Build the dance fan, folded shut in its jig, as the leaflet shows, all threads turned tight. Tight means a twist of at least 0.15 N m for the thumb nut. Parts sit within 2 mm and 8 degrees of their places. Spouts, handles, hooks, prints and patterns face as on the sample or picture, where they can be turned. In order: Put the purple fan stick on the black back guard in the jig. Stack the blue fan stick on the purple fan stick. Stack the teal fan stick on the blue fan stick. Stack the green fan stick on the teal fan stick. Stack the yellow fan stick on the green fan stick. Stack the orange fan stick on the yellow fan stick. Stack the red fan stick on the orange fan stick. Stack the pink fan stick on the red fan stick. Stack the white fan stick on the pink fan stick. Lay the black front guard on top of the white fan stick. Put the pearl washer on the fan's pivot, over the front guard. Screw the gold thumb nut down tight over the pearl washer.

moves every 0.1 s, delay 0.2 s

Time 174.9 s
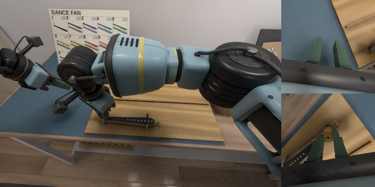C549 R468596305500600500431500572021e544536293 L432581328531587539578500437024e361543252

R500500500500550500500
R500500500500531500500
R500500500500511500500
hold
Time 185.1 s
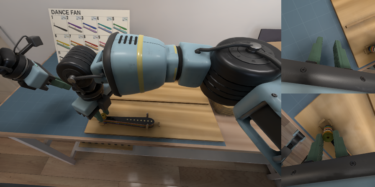C549 R468596305500600500557500582022e544535293 L432581328531587539578500437024e361543252

R500500500500554501500e500495500
R501500500499554501500
R501500500499554500500
R500500500500555500500
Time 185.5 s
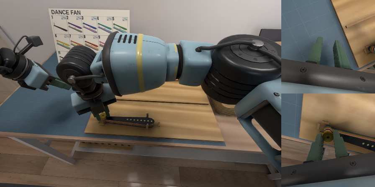C549 R468595304500600500597500525022e544533292 L432581328531587539578500437024e361543252

R500501500500551501500
R500501500500532501500
R500500500
hold
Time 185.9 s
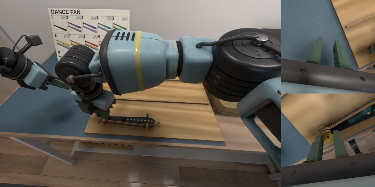C549 R468595304500600500586500448022e543531292 L432581328531587539578500437024e361543252

hold
R500500500500517501500
R500500500500533501500
R500500500499537500500
